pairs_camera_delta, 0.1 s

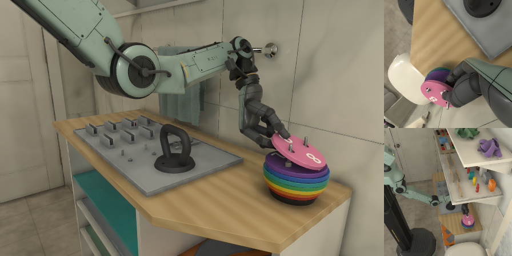R 219 25 644, 66 55 -50, -34 82 45, 3, tips 19 44 148, 30 67 150, 5 67 150, -13 51 67. Base. Camera 345, 1 -96 -29

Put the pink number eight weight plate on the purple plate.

position x=-1 y=+3 z=+1 rotation rx=+1.2 ry=+0.2 rz=+1.7 grip=-3 thumb thumb_x=+1 thumb_y=+34 thumb_z=-16 index index_x=-3 index_y=-18 index_z=-8 middle middle_x=+2 middle_y=-19 middle_z=-9 ring ring_x=+0 ring_y=-1 ring_z=+1 | base forward=+0 left=+0 turn_left=+0.0
